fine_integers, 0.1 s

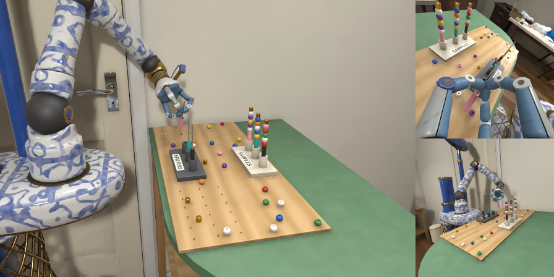R 421 103 136, 31 -82 -47, -95 -30 -9, 0, tips 0 -9 132, 7 4 132, -6 4 132. Base. Camera 275 -876 446, 21 90 -37, 97 -22 1
42077,10339,13610,18331,-14099,11711,0,0,-851,13212,659,447,13208,-606,437,13236,0,0,0

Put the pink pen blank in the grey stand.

41950,8568,15117,17344,-12729,13002,30,0,-512,13018,320,159,12913,-186,111,12903,1,-13,-1
